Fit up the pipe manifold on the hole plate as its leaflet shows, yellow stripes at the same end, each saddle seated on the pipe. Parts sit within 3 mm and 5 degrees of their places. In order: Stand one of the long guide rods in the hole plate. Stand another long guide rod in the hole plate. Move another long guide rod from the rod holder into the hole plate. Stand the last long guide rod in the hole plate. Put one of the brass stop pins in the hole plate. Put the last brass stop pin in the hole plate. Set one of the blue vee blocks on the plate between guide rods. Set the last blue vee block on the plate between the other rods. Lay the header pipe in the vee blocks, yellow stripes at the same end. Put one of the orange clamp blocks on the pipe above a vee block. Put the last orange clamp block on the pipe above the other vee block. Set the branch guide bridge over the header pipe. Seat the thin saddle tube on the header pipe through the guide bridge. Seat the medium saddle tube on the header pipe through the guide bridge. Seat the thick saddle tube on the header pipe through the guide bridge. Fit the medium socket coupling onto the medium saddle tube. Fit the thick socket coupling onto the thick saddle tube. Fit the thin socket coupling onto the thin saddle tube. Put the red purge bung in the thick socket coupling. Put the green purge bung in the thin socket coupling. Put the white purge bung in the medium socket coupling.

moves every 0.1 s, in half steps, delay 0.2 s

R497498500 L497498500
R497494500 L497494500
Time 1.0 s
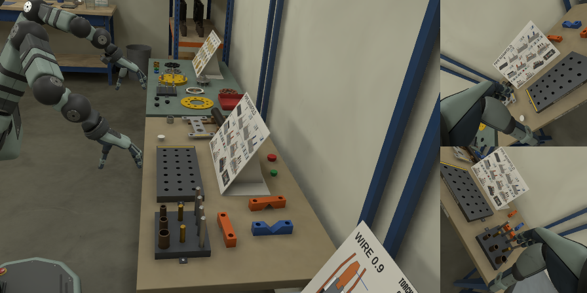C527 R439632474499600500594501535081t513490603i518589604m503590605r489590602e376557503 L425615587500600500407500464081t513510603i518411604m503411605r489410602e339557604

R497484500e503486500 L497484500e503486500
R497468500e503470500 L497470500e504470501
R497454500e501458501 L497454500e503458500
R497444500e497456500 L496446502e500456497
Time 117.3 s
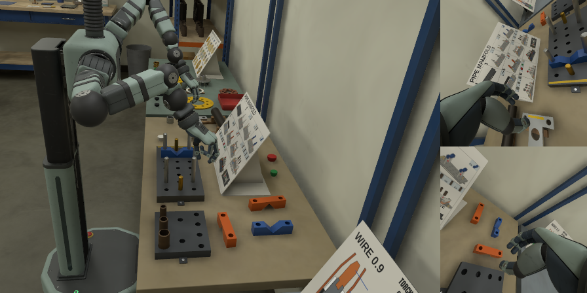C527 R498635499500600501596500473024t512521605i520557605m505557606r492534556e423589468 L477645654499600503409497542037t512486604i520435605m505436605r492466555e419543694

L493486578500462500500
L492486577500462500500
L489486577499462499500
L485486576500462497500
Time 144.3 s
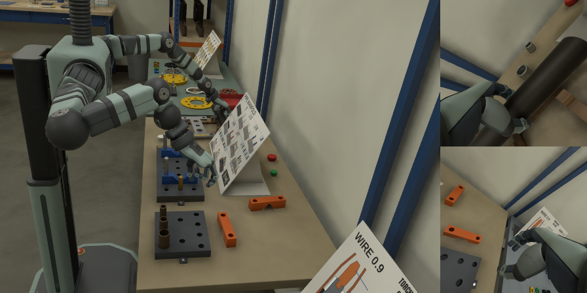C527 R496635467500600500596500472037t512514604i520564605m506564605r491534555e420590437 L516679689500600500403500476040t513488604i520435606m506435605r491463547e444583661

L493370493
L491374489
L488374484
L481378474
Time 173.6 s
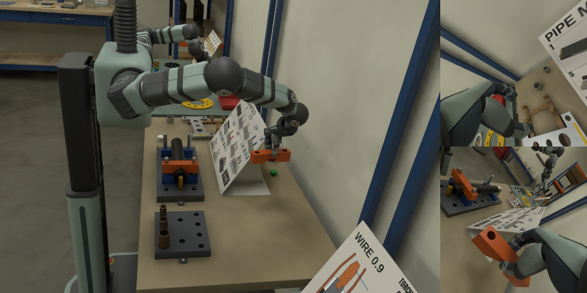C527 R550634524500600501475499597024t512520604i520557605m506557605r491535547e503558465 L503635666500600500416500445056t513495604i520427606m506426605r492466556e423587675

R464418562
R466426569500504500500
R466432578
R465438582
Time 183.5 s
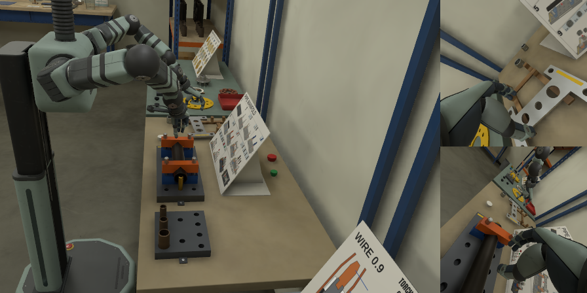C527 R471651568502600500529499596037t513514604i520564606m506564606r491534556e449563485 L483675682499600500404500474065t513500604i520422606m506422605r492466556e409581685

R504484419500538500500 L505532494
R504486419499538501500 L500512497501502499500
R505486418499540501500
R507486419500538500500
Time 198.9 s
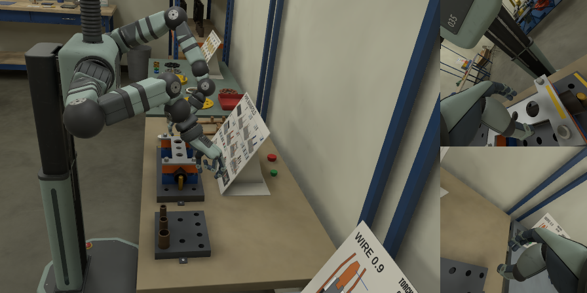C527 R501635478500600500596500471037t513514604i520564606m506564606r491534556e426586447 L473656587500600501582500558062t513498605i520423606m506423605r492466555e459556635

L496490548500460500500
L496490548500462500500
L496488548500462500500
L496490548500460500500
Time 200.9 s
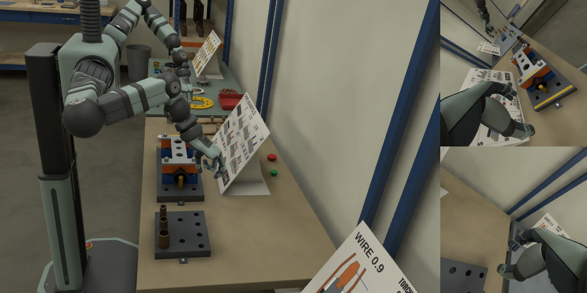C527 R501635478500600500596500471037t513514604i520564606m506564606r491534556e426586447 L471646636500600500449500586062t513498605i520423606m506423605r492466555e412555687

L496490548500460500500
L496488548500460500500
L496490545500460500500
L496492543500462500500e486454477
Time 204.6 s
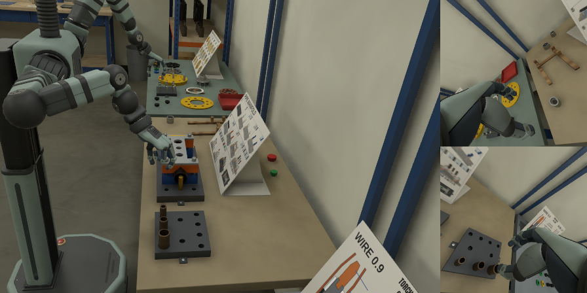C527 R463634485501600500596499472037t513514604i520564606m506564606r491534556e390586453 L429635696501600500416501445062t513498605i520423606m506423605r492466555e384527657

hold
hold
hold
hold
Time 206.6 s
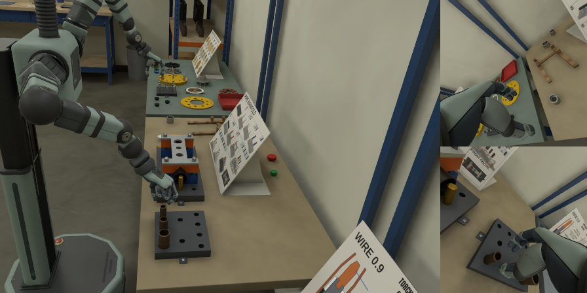C527 R467674494499600500599501488033t513517604i520562605m505562605r491534555e401584457 L431635696500600500417500445062t513498605i520423606m506423605r492466555e384527657

hold
hold
hold
R499498501
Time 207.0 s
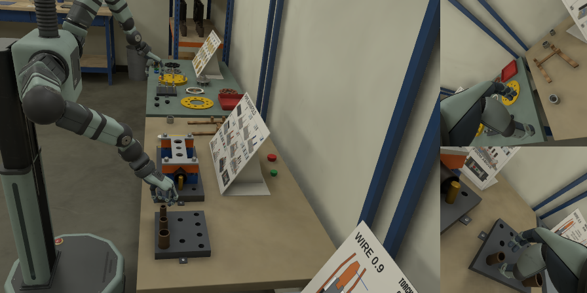C527 R467674494500600500599500489033t513517604i520562605m505562605r491534555e401584457 L430635696500600500417500445062t513498605i520423606m506423605r492466555e383527657

hold
hold
R499512501
R499526501
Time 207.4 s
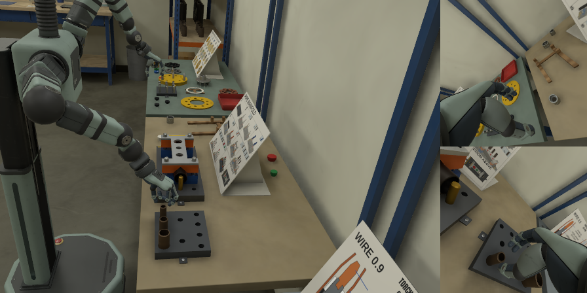C527 R467674494500600500599500489033t513517604i520562605m505562605r491534555e401584457 L431635696500600500417500445062t513498605i520423606m506423605r492466555e384527657

R499532501
R499532501t500502500i500498500m500499500
R497522500t500505500i500495500m500495500
R497510500t500505500i500495500
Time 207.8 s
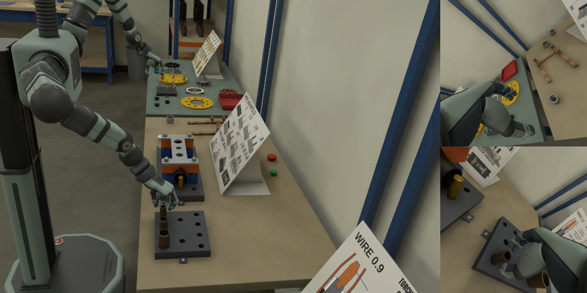C527 R467680494500600500599500489032t513517604i520562605m505562605r491534555e405584459 L431635696500600500417500445062t513498605i520423606m506423605r492466555e384527657

R497502500t500505500i500495500m500495500
Rt500504500i500495500m500495500
Rt500504500i500495500m500495500
Rt500504500i500495500m500495500
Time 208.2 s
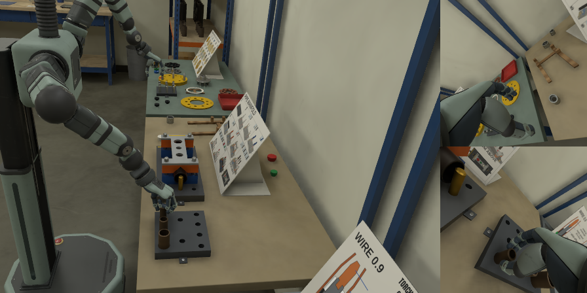C527 R467682494500600500599500489020t513523604i520555605m505555605r491534555e406584459 L430635696500600500417500445062t513498605i520423606m506423605r492466555e383527657

Rt500499500m500497500
Rt500504499i499498499m500499499
Rt501509497i499497498m500498498r500500498
Rt501513496i499496498m500496498
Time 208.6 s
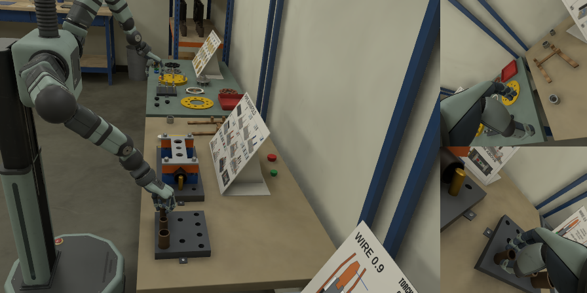C527 R467682494500600500599500489017t513523605i520552606m505552605r491534555e406584459 L431635696500600500417500445062t513498605i520423606m506423605r492466555e383527657

R497496500r500500497e497506497
R497484500
R497468500t500510498i499494499r500500498
R499452501r500500498
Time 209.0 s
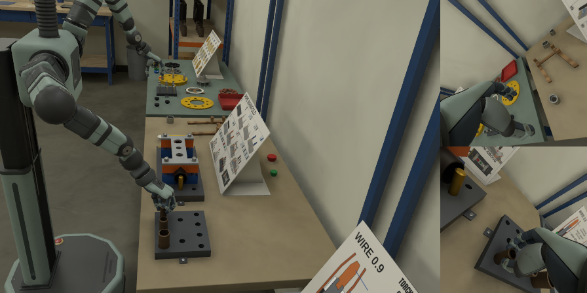C527 R467681494500600500599500489015t513525604i520553605m505553605r491534552e405585459 L431635696500600500417500445062t513498605i520423606m506423605r492466555e384527657

R499446501
R499462501t501510497r500500498
hold
Rr500501498
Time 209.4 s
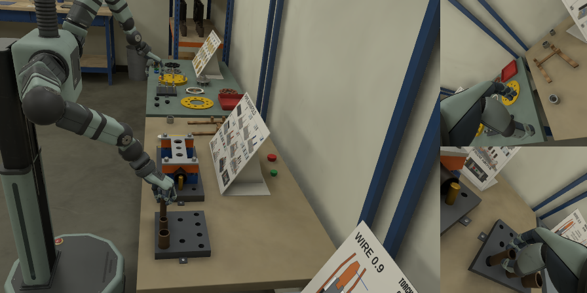C527 R467672494501600500599499489015t512525604i520553606m505553605r491534550e400584456 L430635696500600500417500445062t513498605i520423606m506423605r492466555e384527657

R497498500
hold
Rm499495498r500501499
hold
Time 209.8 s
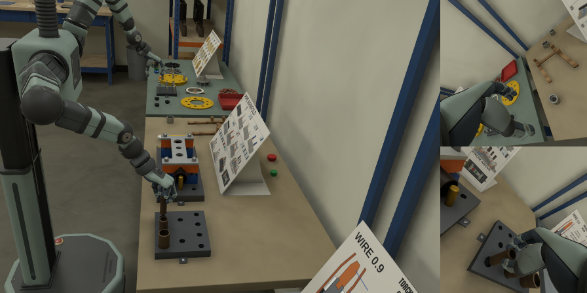C527 R467672494500600500599500489015t512525604i520553606m505553605r491535548e399584456 L431635696500600500417500445062t513498605i520423606m506423605r492466555e384527657

hold
R500472506
R501442514501504499500
R502422537503508497500
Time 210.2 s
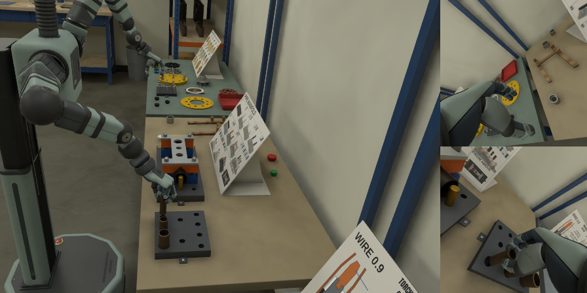C527 R468669495500600500599500489015t512525604i520553606m505553605r491536548e399584456 L431635696500600500417500445062t513498605i520423606m506423605r492466555e384527657

R500420559503512497500
R503430582503516497500
R504448596503520494500
R503464606503522494500
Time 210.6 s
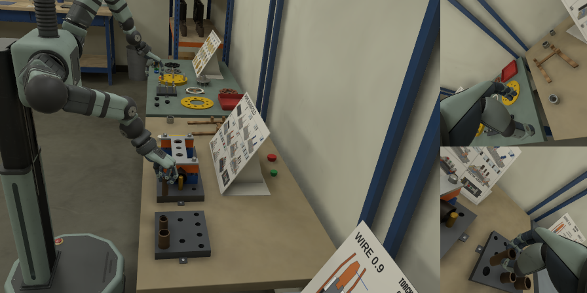C527 R468655505502600502598498481015t512525604i520553606m504553605r491536548e407572462 L430635695500600500417500445062t513498605i520423606m506423605r492466555e384527657

R502472610505522494500
R500476609505522494500
R502476610504522493500
R502476610504522493500e541458671
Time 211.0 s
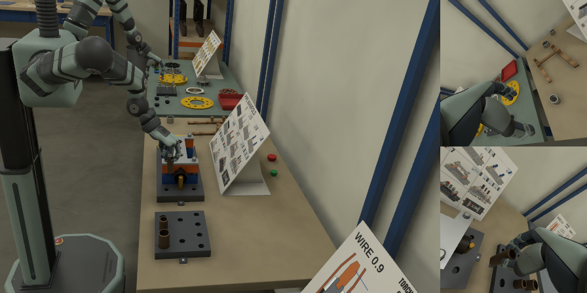C527 R469649527506600503594495466015t512525604i520553606m504553605r491536548e428556491 L431635696500600500417500445062t513498605i520423606m506423605r492466555e384527657

R502476608504522493500e513456672
R503476606502524491500e497468660
R502482608501522493500e484482651
R502494608503522494500e479502638
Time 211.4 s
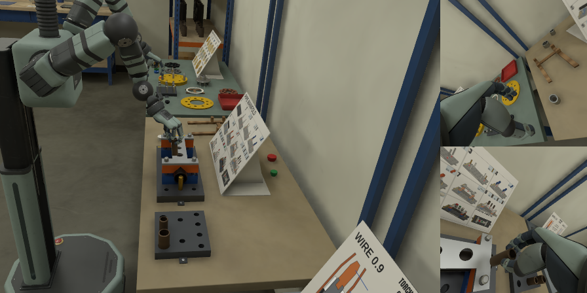C527 R470645549512599503587491451015t512525604i520553606m504553605r491536548e433548525 L430635696500600500417500445062t513498605i520423606m506423605r492466555e383527657

R503506600503520494500e480520623
R500526574503516494500
R499540543501510496500
R499530513
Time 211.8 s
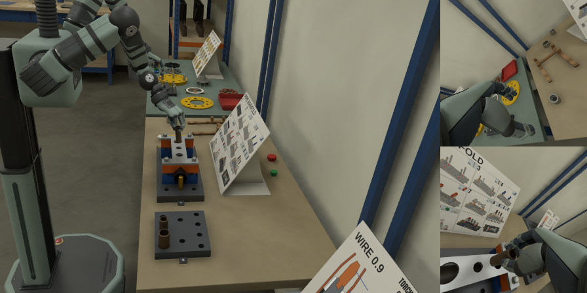C527 R470647570517599502578488439015t512525604i520553606m504553605r491536548e429551551 L430635696500600500417500445062t513498605i520423606m506423605r492466555e383527657

R499510501
hold
hold
hold
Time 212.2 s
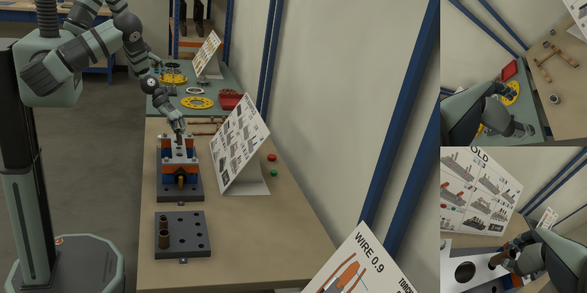C527 R470651572517598502577488437015t512525604i520553606m504553605r491536548e429555554 L431635696500600500417500445062t513498605i520423606m506423605r492466555e383527657

hold
hold
hold
R500500494
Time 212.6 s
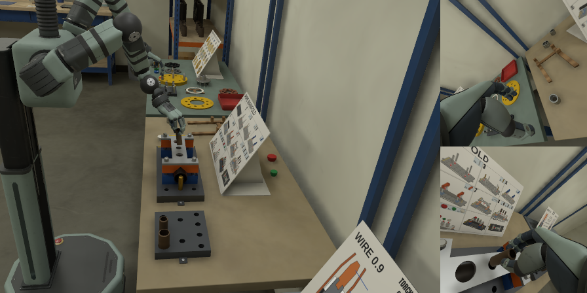C527 R470651572517598502577488438015t512525604i520553606m504553605r491536548e429555554 L430635696500600500417500445062t513498605i520423606m506423605r492466555e383527657

R498500493
hold
hold
hold
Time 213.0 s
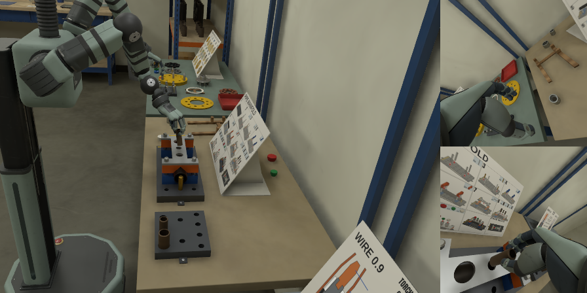C527 R470651571517598502577488438015t512525604i520553606m504553605r491536548e430555554 L430635696500600500417500445062t513498605i520423606m506423605r492466555e383527657

R497500497
R497504494501498499500
R495508493501496499500
R494510495500496497500
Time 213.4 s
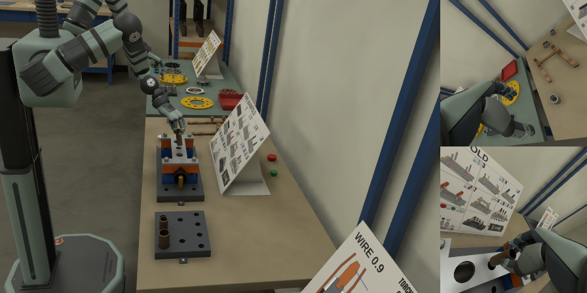C527 R470652571518598503578487438015t512525604i520553606m504553605r491536548e430555554 L430635696500600500417500445062t513498605i520423606m506423605r492466555e383527657

R491510495
R491508495
R493506496
R497508497500500506500
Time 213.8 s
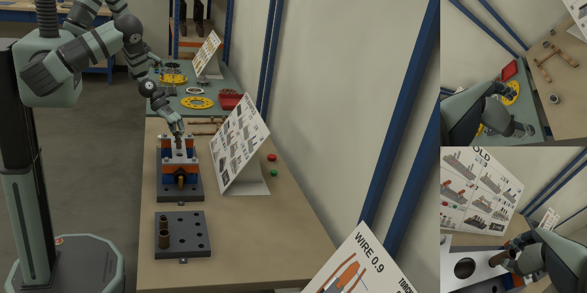C527 R469653571519598503578487439015t512525604i520553606m504553605r491536548e430556554 L430635696500600500417500445062t513498605i520423606m506423605r492466555e383527657

R504508498498500511500
R508506497498500514500
R507506498499500513500
R507506498499500513500t501509497i499493497r500501499
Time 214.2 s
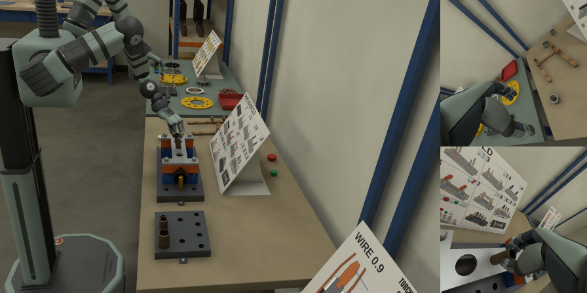C527 R470656571511599501579492439015t512525604i520553606m504553605r491536548e431557553 L431635696500600500417500445062t513498605i520423606m506423605r492466555e383527657

R506508500499500510500
R503508500499500507500
R501510499
R500510497
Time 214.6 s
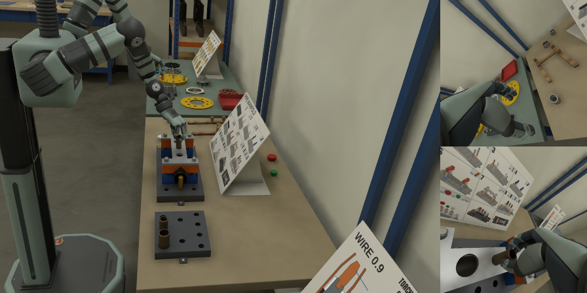C527 R471658571505600500580496439015t512525604i520552605m504552605r491537547e432558552 L430635696500600500417500445062t513498605i520423606m506423605r492466555e383527657

R500510497
R500510497500500500500
R499510499
R497506497
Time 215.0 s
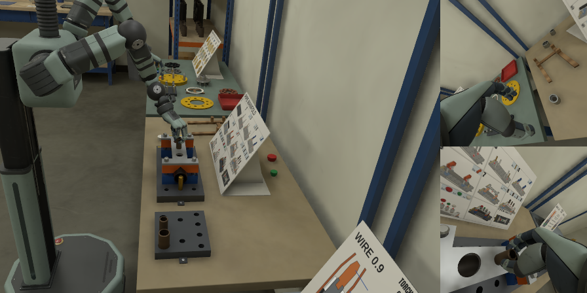C527 R472660571504600500579497439015t512525604i520552605m504552605r491537547e433560553 L430635696500600500417500445062t513498605i520423606m506423605r492466555e383527657

hold
hold
hold
Rt501506499i499497500m500498500
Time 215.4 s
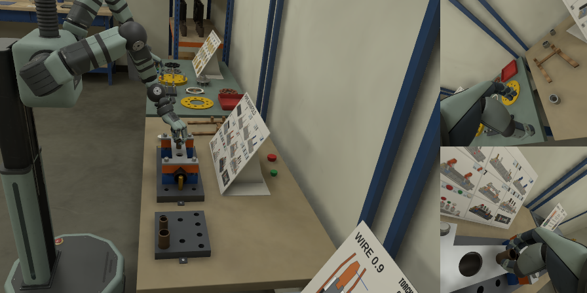C527 R471661571504600500579497439015t512525604i520552605m504552605r491537547e433561553 L430635696500600500417500445062t513498605i520423606m506423605r492466555e383527657

Rt500501500i500499500m500499500
Rt500499500i500500499m500501500
Ri500501500
Rt500499500i500501500m500501500
Ri500501500m500502500
Rt500496500i500504500m500504500
hold
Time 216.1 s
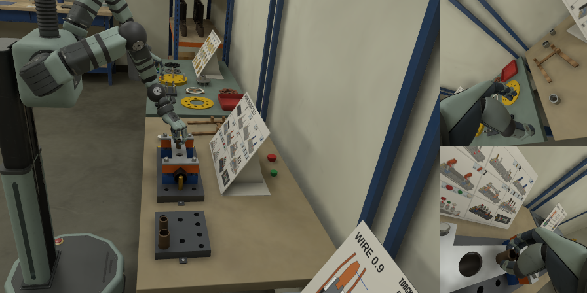C527 R471661571504600500579497439019t512522604i520554605m505554605r491537547e433561553 L430635696500600500417500445062t513498605i520423606m506423605r492466555e383527657

Ri500504500m500504500r500499502
Rt500499500r500498505
R499486499i500502500r500498505
R499460499m501501500r500499505
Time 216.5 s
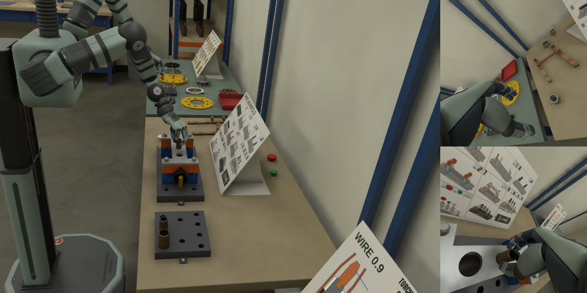C527 R471661571504600500579497439027t512519604i520558605m505558605r491535549e433561553 L430635696500600500417500445062t513498605i520423606m506423605r492466555e383527657

R499446480501498501500t501497500i500504500m501504500r500499504
R495454444500492503500t501495500i500505500m500506500
R495476411499486501500
R497496391499482501500m500502500
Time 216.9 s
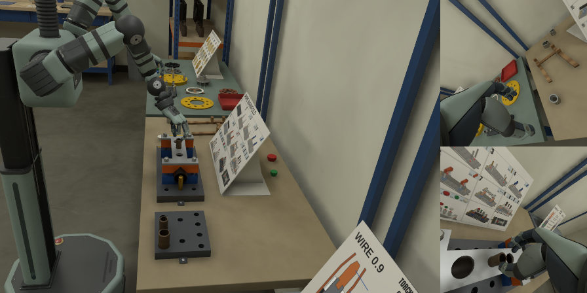C527 R471652567504600500581497441033t513517604i520562605m505562605r491534555e432553547 L430635696500600500417500445062t513498605i520423606m506423605r492466555e383527657

R498510384501482501500i500501500
R495516384501482501500e508496388
R494516386499482501500e502504382
R494516386499482501500
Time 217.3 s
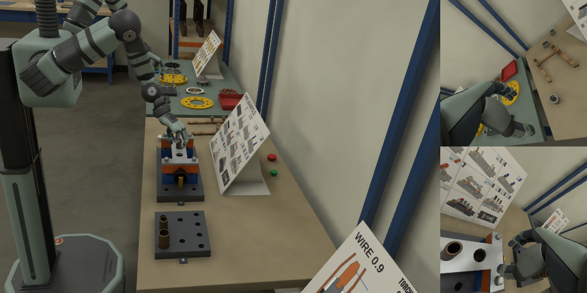C527 R471653544503600501588498452038t513514604i520564605m505564605r491534555e433549526 L431635696500600500417500445062t513498605i520423606m506423605r492466555e383527657

R494518383499482501500
R492518384499482501500r500500501
R494516383499482501500
R494516383499480501500
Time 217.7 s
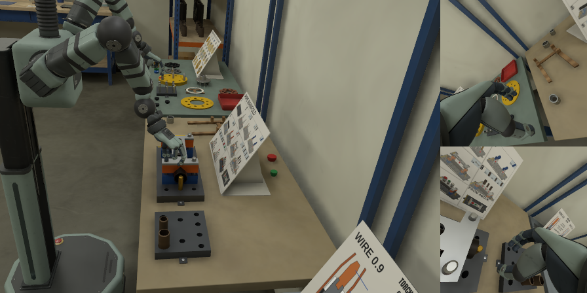C527 R470657521501600501593499464038t513514604i520564605m505564605r491534555e429551499 L430635696500600500417500445062t513498605i520423606m506423605r492466555e383527657

R495518384499480501500
R494520386499482501500e413546385
R493526390499482501500
R491538397497482500500
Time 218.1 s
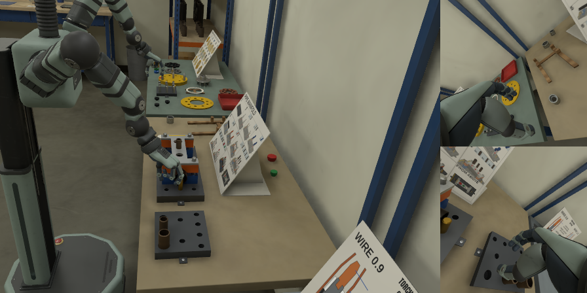C527 R470661497500600501597500477038t513514604i520564605m505564605r491534556e413558472 L430635696500600500417500445062t513498605i520423606m506423605r492466555e383527657

R494548413497484500500
R496554442499488501500
R496548469
R497526489
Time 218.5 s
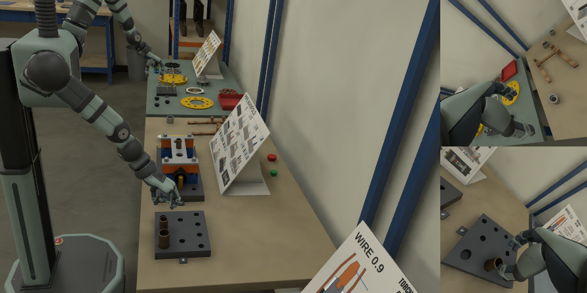C527 R469670479500600501599500488038t513514604i520564605m505564605r491534556e404568462 L430635696500600500417500445062t513498605i520423606m506423605r492466555e384527657

hold
hold
hold
hold
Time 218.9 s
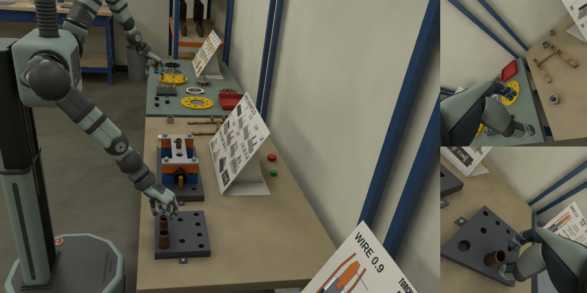C527 R469674478499600500599501489038t513514604i520564605m505564605r491534556e404570461 L431635696500600500417500445062t513498605i520423606m506423605r492466555e384527657

hold
R499498504
R497496506
hold
hold
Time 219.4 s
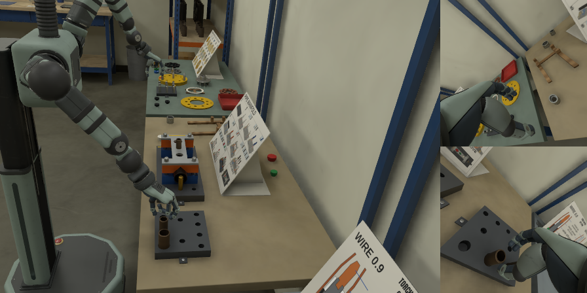C527 R469674478499600500599501488038t513514604i520564605m505564605r491534556e404570461 L431635696500600500417500445062t513498605i520423606m506423605r492466555e384527657

hold
R499512501
R499528501500500497500e505532494
R497536500e505534494
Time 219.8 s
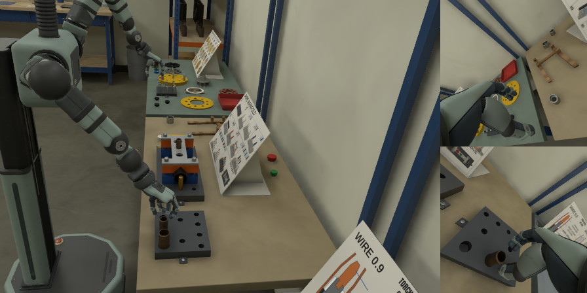C527 R469676478500600500599500488038t513514604i520564605m505564605r491534556e405571461 L430635696500600500417500445062t513498605i520423606m506423605r492466555e384527657

R497532500t500502500i500499500m500499500e511528500
R497520500t500505500i500496500m500495500e511518502
R497510500e507512501
R499502501t500504500i500496500m500495500
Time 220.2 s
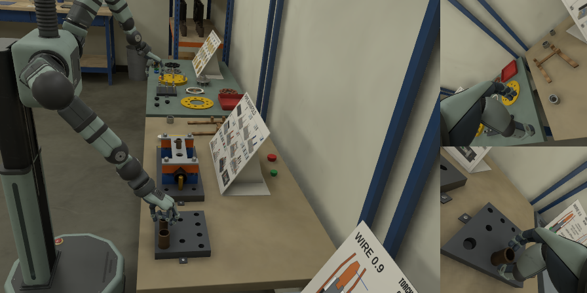C527 R469681478500600500599500488035t513516604i520563605m505563605r491534556e406577460 L431635696500600500417500445062t513498605i520423606m506423605r492466555e384527657

Rt500504500i500496500m500495500
Ri500496500m500495500
Rt500504500i500496500m500495500
Rt500499500i500496500m500495500
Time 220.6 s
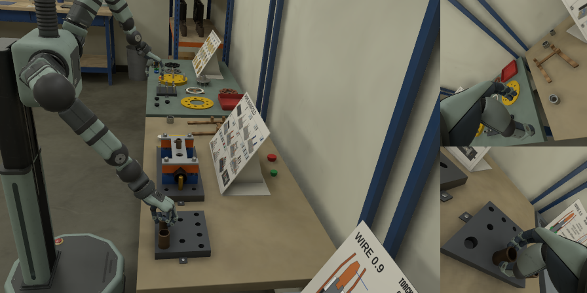C527 R470682478501600500599499488024t513520604i520558605m505556605r491534556e406577460 L431635696500600500417500445062t513498605i520423606m506423605r492466555e384527657

Rt499500500i500500501m500499500
Rt500506499i500499500m500499499r500500499
Rt501512498i499497499m500498499r500500498
R497496500t501513497i499495498m500495498r500500497
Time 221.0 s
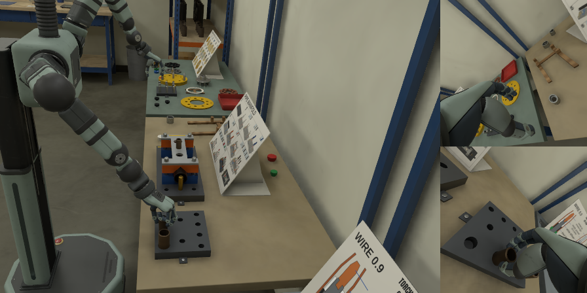C527 R470682478501600500599499488022t513521605i520556606m505555605r491534555e406577460 L431635696500600500417500445062t513498605i520423606m506423605r492466555e384527657

R497484500t501511497
R499468501t501511497i499493498m500493497r500500498
R499450501r500500498
R497444503m500493498r500500498
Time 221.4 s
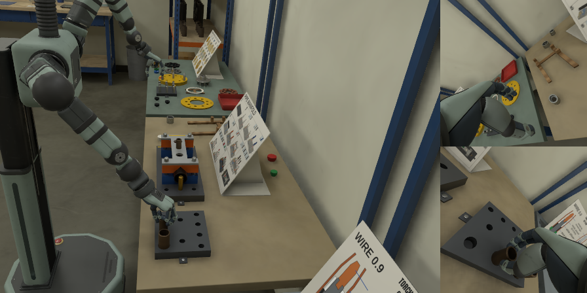C527 R470678478501600500599499488020t513522604i520556605m505554605r491534552e405575460 L431635696500600500417500445062t513498605i520423606m506423605r492466555e384527657

R497462500
R497484500m499494498r500501498
hold
hold
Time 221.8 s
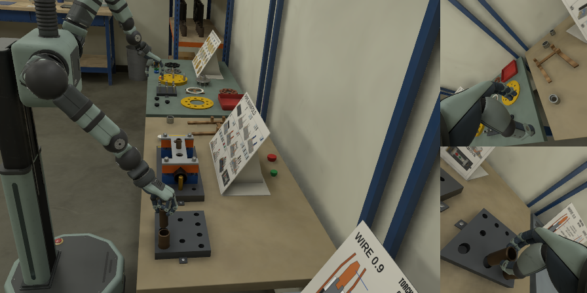C527 R469672478501600500599499488020t513522604i520556605m505554605r491534550e403570460 L430635696500600500417500445062t513498605i520423606m506423605r492466555e384527657

R498488528501510499500r500501498
R498474561501522499500
R501462591504532498500
R504456605504536498500
